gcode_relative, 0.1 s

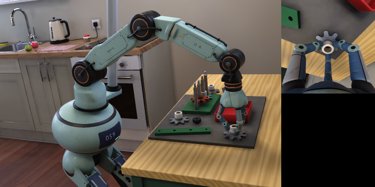R 603 75 49, 0 0 -100, 98 22 0, 31, tips 0 -25 146, 20 12 146, -20 11 146. Base. Camera 1054 -973 587, -61 73 -31, 79 60 -12

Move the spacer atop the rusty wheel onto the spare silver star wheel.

G91 G1 X-1.6 Y1.6 Z12.0 A0.0 B0.0 C0.5 S57.2
M100 (thumb) 0.0 -13.9 0.1
M100 (index) 12.9 7.6 0.0
M100 (middle) -11.8 7.2 0.0
